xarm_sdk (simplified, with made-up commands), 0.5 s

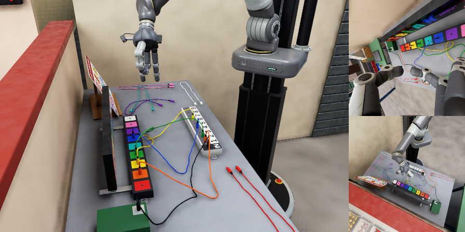R 537 -309 1147, 56 26 -79, -73 -29 -61, 15, tips 0 -20 158, 30 119 162, 0 18 159, -30 122 159. Base. Camera 1370 367 1535, -74 -47 -48, -53 85 -1
arm.set_servo_cartesian([537.4, -308.5, 1147.5, -142.1, 2.0, -67.1])
arm.set_gripper_position(81)
arm.move_thumb(0.0, -20.1, 157.5)
arm.move_index(30.3, 119.3, 161.7)
arm.move_middle(0.0, 17.8, 159.5)
arm.move_ring(-30.3, 122.5, 159.1)
base.move(0.0, 0.0, 0.0)

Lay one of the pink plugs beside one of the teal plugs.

arm.set_servo_cartesian([393.0, -379.3, 1164.5, -153.8, 7.6, -62.9])
arm.set_gripper_position(88)
arm.move_thumb(0.0, -20.4, 157.4)
arm.move_index(30.3, 125.2, 156.2)
arm.move_middle(0.0, 18.7, 159.8)
arm.move_ring(-30.3, 125.4, 156.0)
base.move(-0.1, 0.0, 0.0)
